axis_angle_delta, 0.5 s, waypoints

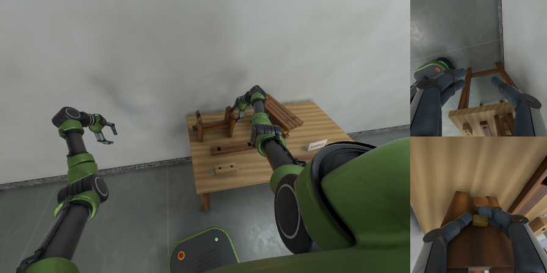R 719 -466 877, -7 31 -95, -99 -17 2, 20, tips 0 -20 145, 12 9 142, -12 25 147. L 766 289 939, -4 -15 -99, 88 -47 4, 44, tips 0 31 146, 12 -29 147, -12 -31 147. Base. Camera 108 -27 1577, 59 -22 -78, -35 -94 0

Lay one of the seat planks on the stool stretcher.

right position: -0.8 -2.9 3.9; rotation: 0.88 -0.46 -0.05 0.9; gripper: 8.7; thumb: 0.0 -3.3 0.0; index: 0.0 4.2 0.5; middle: 0.0 2.7 0.0
left position: 0.0 0.0 0.0; rotation: 0.84 -0.53 -0.01 0.6; gripper: 4.3; thumb: 0.0 0.0 0.0; index: 0.0 0.0 0.0; middle: 0.0 0.0 0.0
base: 0.0 0.0 0.0
